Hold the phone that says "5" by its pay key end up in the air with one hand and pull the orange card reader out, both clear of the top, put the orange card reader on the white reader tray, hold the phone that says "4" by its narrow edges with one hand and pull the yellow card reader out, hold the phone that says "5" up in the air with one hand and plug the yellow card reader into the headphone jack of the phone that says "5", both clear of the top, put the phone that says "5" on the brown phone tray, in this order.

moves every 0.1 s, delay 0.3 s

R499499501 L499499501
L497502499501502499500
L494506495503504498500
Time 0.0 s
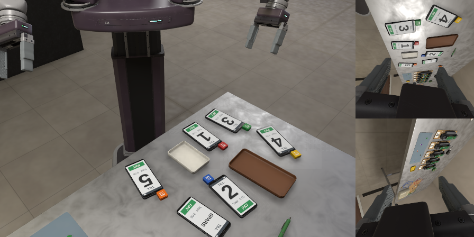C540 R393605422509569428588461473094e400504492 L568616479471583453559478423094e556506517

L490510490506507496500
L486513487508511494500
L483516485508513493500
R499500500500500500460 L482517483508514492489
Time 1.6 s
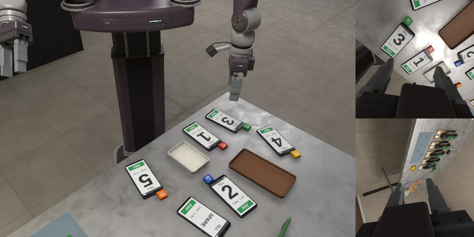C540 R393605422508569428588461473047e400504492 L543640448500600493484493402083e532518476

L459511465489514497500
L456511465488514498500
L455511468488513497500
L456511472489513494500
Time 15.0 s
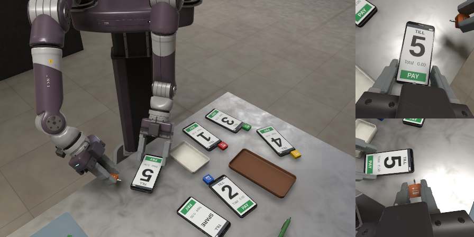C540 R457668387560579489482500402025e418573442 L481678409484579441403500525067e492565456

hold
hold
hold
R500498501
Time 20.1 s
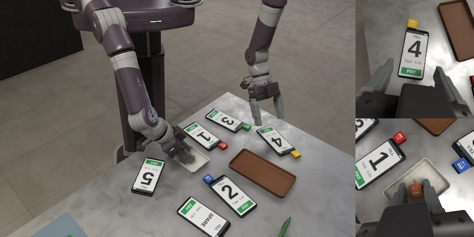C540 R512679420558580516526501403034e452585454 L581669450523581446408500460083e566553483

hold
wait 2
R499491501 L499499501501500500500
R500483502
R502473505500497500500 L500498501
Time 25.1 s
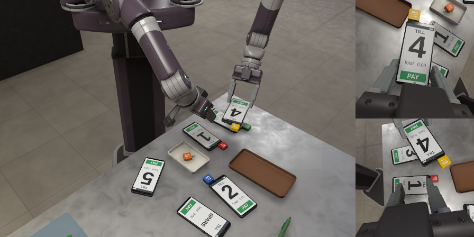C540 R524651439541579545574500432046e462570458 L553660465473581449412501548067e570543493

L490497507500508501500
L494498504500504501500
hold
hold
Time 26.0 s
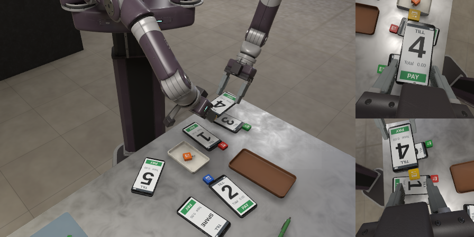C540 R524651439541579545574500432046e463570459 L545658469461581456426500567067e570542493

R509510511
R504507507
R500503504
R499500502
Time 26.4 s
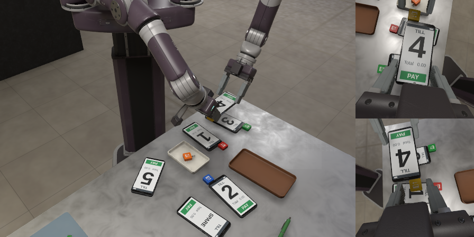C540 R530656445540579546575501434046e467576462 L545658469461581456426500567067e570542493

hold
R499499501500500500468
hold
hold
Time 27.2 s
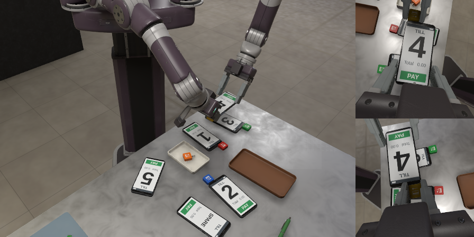C540 R531658446540579546575501434025e467577463 L545658469461581456426500567067e570542493

R493498496
R491499493
R489499491
R486498488
R485498487
R486498488
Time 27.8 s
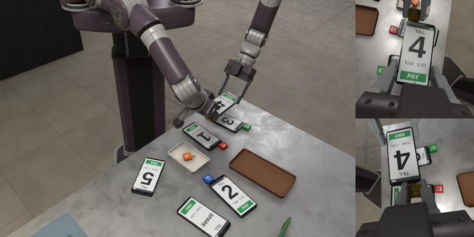C540 R529658444540579547575501434025e465578461 L545658469461581456426500567067e570542493

R488499490
R493499495
hold
R498499501
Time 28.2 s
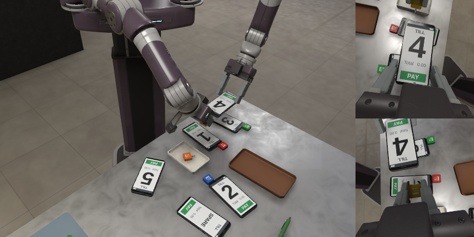C540 R524658438540579546575501434025e461580459 L545658469461581456426500567067e570542493

hold
hold
R493498498500501500500 L502499498499497500500
R486498494500503499500 L507501496499493500500
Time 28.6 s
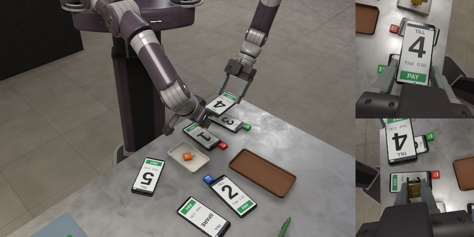C540 R523658437540579546575501434025e461581459 L545658469461581456426500567067e570542493

R480499490500505499500 L512503493500489500500
R475499487499506500500 L515504490500486500500
R470499484500507500500 L517504489500483500500
R467499481500508500500 L519504489500482500500
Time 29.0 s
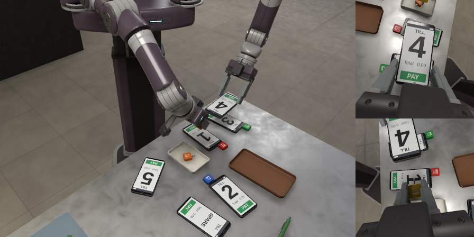C540 R519658435542579545572500431025e458576456 L548659468464581453421501561067e570543494

R465500481500508500500 L519504489500482499500
R465499480500508500500 L520505488500482499500
R465499480500508500500 L520505488499482500500
R465500480500508500500 L520504489499482500500
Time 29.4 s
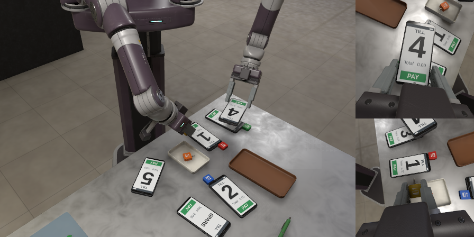C540 R506658426547579540564500423025e450570450 L556662462477581446408500539067e570546493

R465500480500508500500 L520504490500482500500
R467499481500508500500 L519504489500482499500
R472499485500507500500 L519504489500482499500
R477500488500506501500 L520505490500482500500
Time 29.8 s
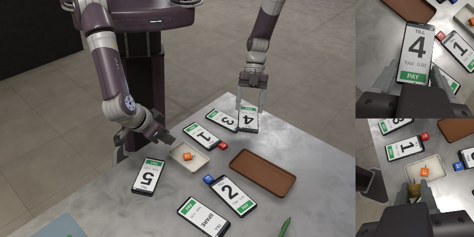C540 R491658417553578534554500416025e440569446 L566664457493581442401500512067e570549491

R483500491500504501500 L520505490500482500500
R487499493500503500500 L519505490500482499500
R492499497 L518509491499483499500
R497499500 L515514492499486500500
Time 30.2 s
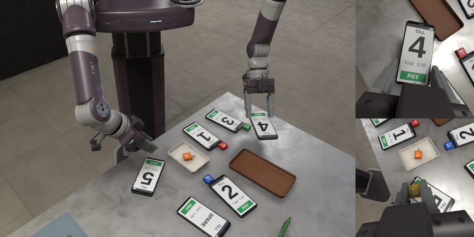C540 R480659409555578528545501411025e433570444 L575667452509581443401500485067e567552487

L509517496500491500500
L502518499
L499516501
L499513501500500499516
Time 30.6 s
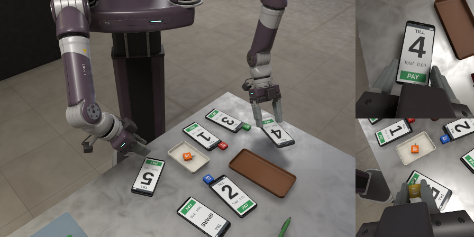C540 R478659407556578527543501410025e432570444 L583673448522581446407500462067e566558483

L499506501
hold
L498499502
hold
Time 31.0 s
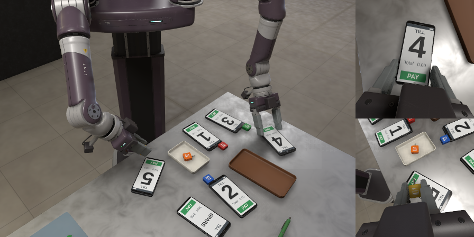C540 R478659408556578527543501410025e432570444 L583680448523581447408501461083e566564482

hold
hold
L499489501
L497478500
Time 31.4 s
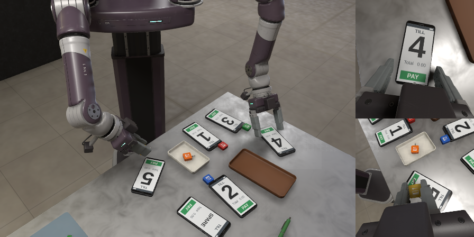C540 R478659408556578527543501410025e432570444 L583680448523581447408501461083e566564482

L487471496500502500500
L474470492500505500500
Re500501500 L461480487499508500500e480482480
L451493483499509500500
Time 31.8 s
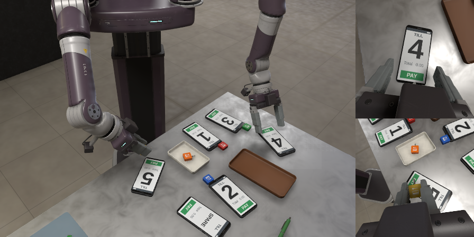C540 R478659408556578527543501410025e432570444 L581673448523581447408501462083e564557482

L447500481499510501500
L446500482499510501500
L446500483499510500500
L446500483499511500500
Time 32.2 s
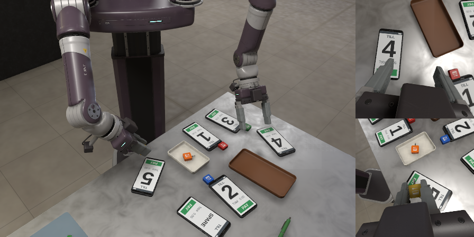C540 R478659407556578527543501410025e432570444 L561668440516581444403500474083e553552472

L446499483500511500500
L446499483500510501500
L445499483499510501500
L446500483499510501500
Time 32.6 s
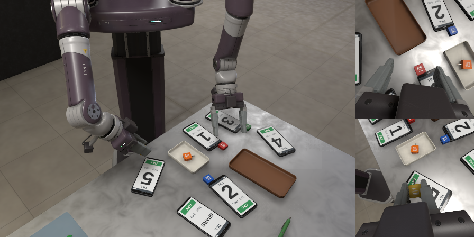C540 R478659408556578527543501410025e432570444 L539668432507581442401501489083e535552462

L447500483499510501500
L447499483499510500500
L447499484500511500500
L447499484500511501500
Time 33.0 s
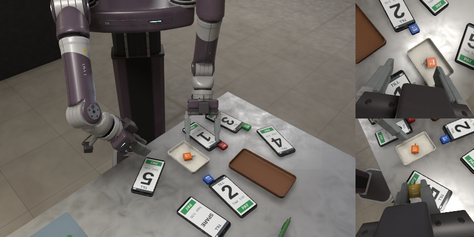C540 R478659407556578527543501410025e432570444 L515668423498580441400500503083e516553457

L451499484499509501500
L456499486499508501500
L467499490500507501500
L479499494500505501500
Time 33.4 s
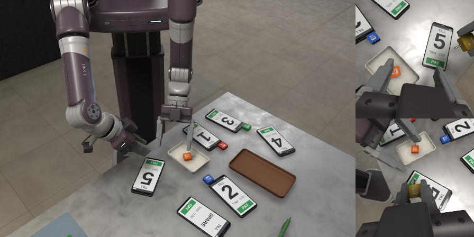C540 R478659407556578527543501410025e432570444 L493669415489580441402500518083e499554457

L490499497
hold
hold
hold
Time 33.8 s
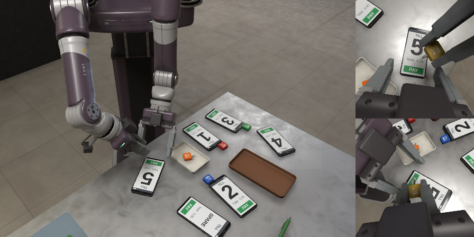C540 R478659407556578527543501410025e432570444 L482669412485580442403500525083e493554458

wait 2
L501499502
hold
L501499501
hold
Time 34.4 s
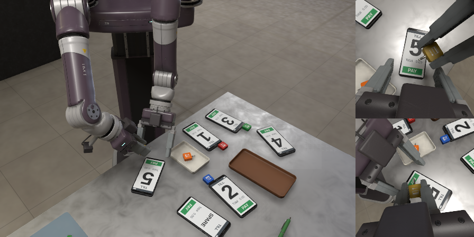C540 R478659407556578527543501410025e432570444 L482669412484580442403499525083e493554458

hold
L499507498500500499500
L497515495
L497519494500501499500
L498520495
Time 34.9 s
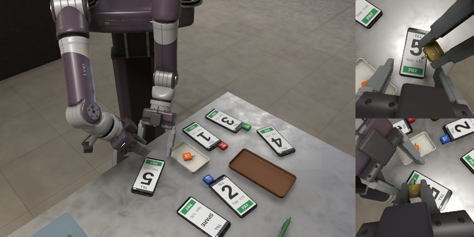C540 R478659408556578527543501410025e432570444 L482670411485580442403500525083e493556457

L499517497
L500511499
L500504501
hold
